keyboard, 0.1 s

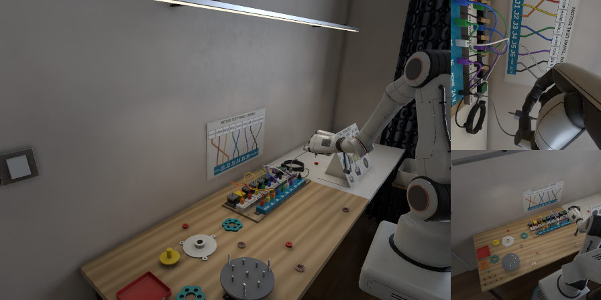R 468 488 1305, 17 48 86, -95 -16 28, 0, tips 24 51 154, 27 79 157, 10 64 89, -14 61 79, -31 59 72. Base. Camera 717, 0 35 94, 100 -1 0

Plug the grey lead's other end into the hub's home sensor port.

> a16 f12 s5 i1
